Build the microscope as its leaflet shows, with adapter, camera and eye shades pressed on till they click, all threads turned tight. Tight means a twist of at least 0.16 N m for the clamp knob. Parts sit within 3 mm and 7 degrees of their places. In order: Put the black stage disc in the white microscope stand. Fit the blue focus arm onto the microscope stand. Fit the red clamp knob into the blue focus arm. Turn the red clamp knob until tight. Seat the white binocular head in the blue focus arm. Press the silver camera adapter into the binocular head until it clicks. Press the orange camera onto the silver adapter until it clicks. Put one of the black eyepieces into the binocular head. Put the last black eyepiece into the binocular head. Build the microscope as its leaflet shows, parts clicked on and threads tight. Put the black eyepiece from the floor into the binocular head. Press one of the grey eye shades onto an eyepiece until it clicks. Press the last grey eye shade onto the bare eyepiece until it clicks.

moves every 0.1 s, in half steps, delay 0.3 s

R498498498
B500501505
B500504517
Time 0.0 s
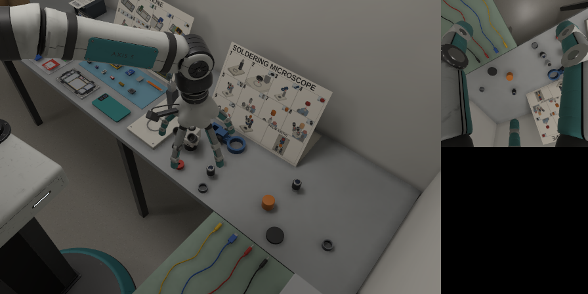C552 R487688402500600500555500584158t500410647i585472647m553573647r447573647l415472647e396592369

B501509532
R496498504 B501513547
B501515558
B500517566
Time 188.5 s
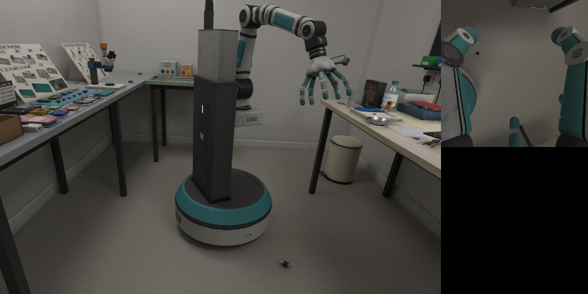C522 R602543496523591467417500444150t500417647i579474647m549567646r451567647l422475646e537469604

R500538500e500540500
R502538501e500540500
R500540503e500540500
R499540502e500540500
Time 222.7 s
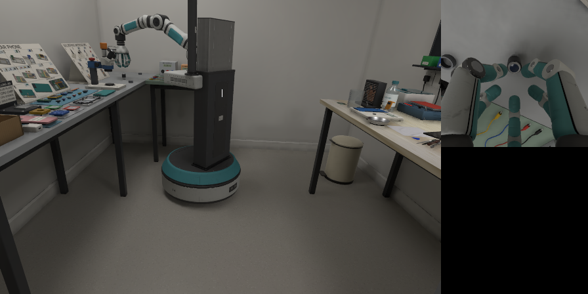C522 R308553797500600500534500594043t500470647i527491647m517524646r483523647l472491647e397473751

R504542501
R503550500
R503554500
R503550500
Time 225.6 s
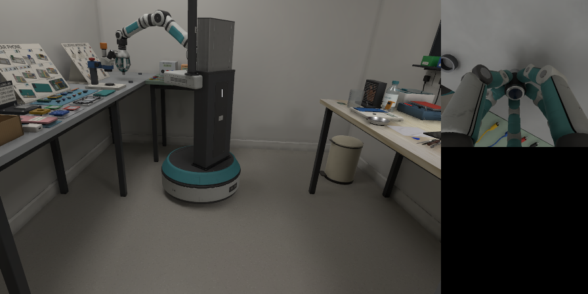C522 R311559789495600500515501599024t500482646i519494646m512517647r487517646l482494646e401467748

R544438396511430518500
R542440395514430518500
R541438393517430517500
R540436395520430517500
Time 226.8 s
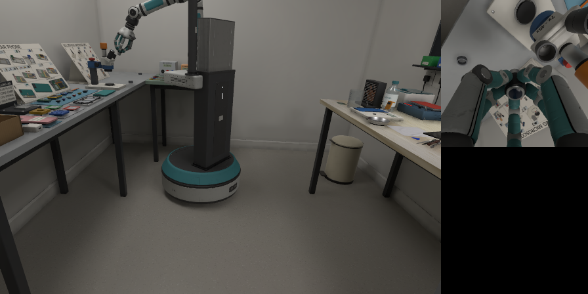C522 R333520723455590501412456518024t500482646i519494646m512517647r487516646l482494646e458433718

R493506485505490504500
R498502496
hold
hold
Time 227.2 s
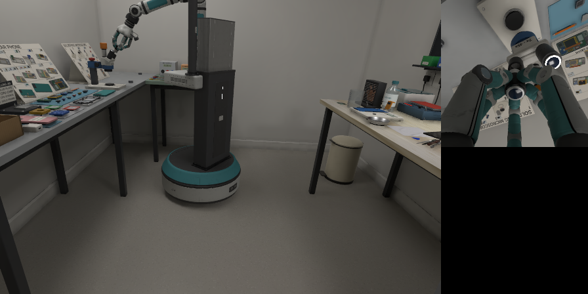C522 R334515708448585500416449484024t500482646i519494646m512517647r488517646l482494646e464433718

hold
hold
R502498504
hold
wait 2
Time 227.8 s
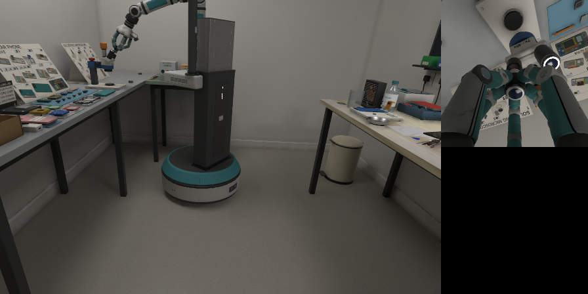C522 R334516708448585500416449482024t500482646i519494646m512517647r488517646l482494646e464433717

R502500501
R502504501498498503500
R500508500
R500508500
R497508500
R496508502
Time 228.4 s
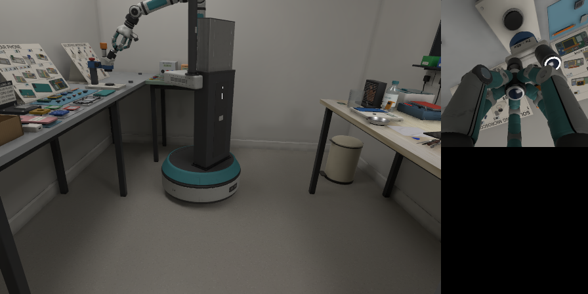C522 R334516708447585499417448482024t500482646i519494646m512517647r488517646l482494646e464433717

R496508502
R497508500
R497508500
R494508501
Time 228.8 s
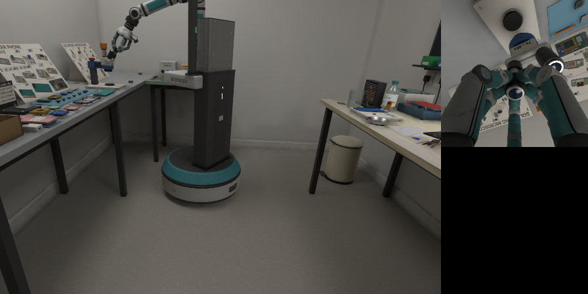C522 R333518708447585499417447482024t500482646i519494646m512517647r488517646l482494646e462433717

R496508502i474508483m483477481l523509485
R497508500
R497506500
R496508502
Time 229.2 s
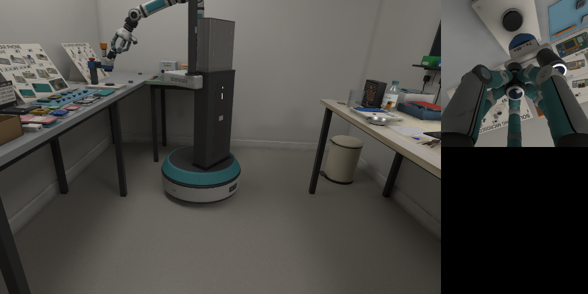C522 R331521708447585499417447482024t500482646i519494646m512517647r488517646l482494646e460433717

R496508502
R497508500
R497510500
hold
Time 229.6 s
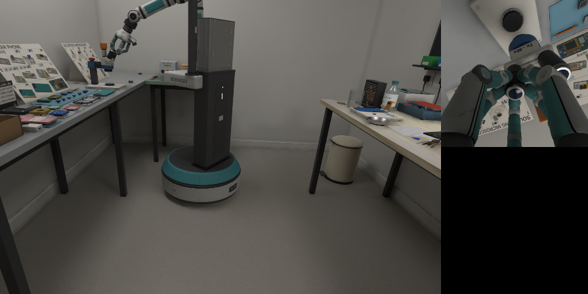C522 R330522708447585499417447482024t500482646i519494646m512517647r488517646l482494646e458433717

R502500501
hold
hold
hold
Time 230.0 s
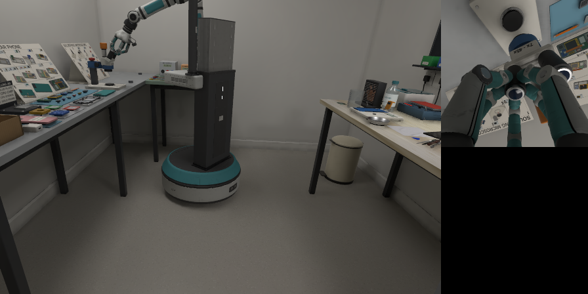C522 R330523708446584499417447482024t500482646i518494646m512517647r488517646l482494646e458433717

hold
hold
hold
hold
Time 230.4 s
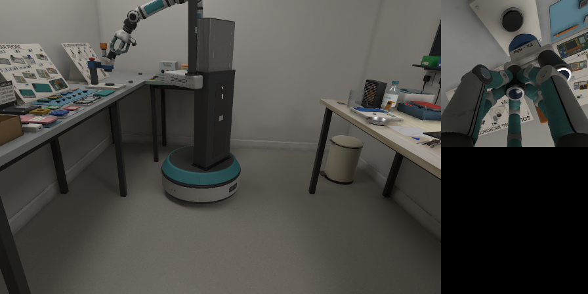C522 R330523708447585499417447482024t500482646i518494646m512517647r488517646l482494646e458433717

hold
hold
hold
hold
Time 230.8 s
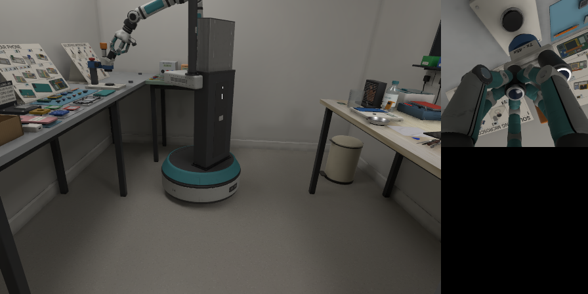C522 R330523708447585499417447482024t500482646i518494646m512517647r488517646l482494646e458433717

hold
hold
hold
hold
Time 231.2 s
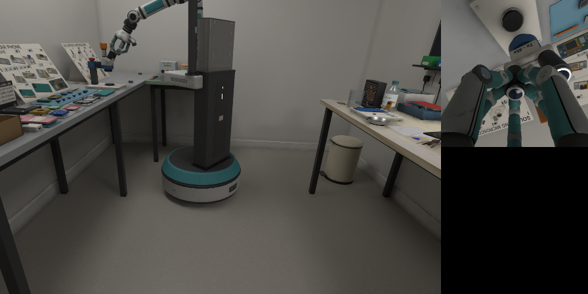C522 R330523708447585499417447482024t500482646i518494646m512517647r488517646l482494646e458433717

hold
hold
Ri475509483m482477482r518479483l523507486
hold
Rt500514493i480507488m486482487r514484488l518506490
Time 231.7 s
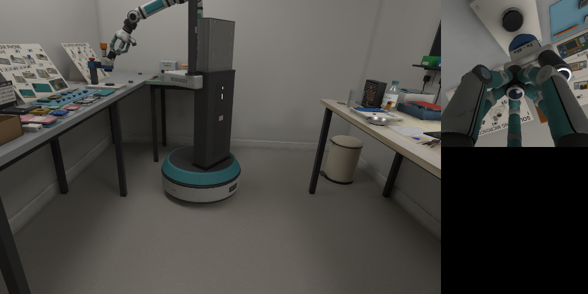C522 R330523708447585499417447482024t500482646i518494646m512517647r488517646l482494646e458433717

Rt500505498i493502497m495493497r505494497l506502497
Rt500499500i500499500m501500500r501500500l500501500
Rr500501500l499500500
Rt500499499i500500499m500500499
Ri500500499m500500499r500500499l500500499
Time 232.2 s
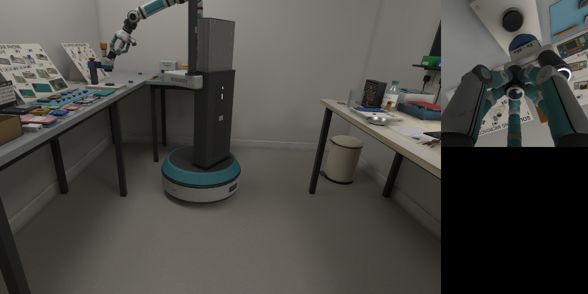C522 R330523708447585499417447482025t500481647i519494646m512518647r487517647l481494646e458433717

Rt500497499i503499499m501502499r499502499l498499499
Rt500492500i507498500m504505499r496505499l493498499
Rt500490500i510497500m506508499r494508499l489496500
Rt500493501i507498501m504505500r496505500l493497501
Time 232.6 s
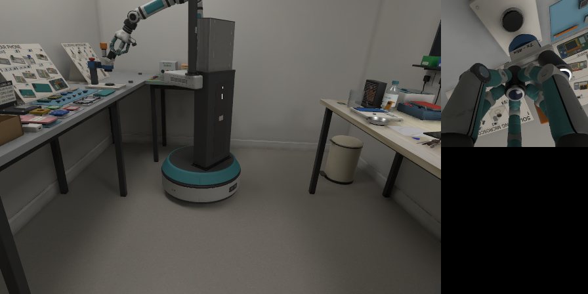C522 R330523708447585499417447482029t500480646i520494646m514519647r486519647l480494646e458433717

hold
Rm500500501r500500501
hold
hold
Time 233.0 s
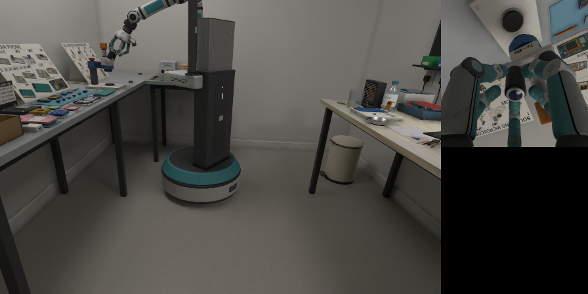C522 R330523708447585499417447482046t500470646i528491646m518525646r482525646l471491646e458433717

R503498500
hold
R504494501
R512482501
R522466501
R532450504
R537444510500500497500
R532458538501498491500
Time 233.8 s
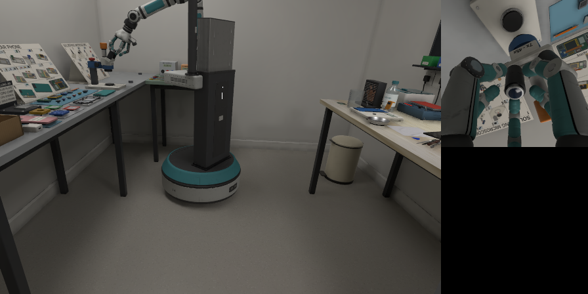C522 R331522708447585499417447482046t500469647i529491647m518525647r482525647l470490646e459433717

R522480568502496484500
R511504590503494480500
R503520601504494478500
R497534602505494476500
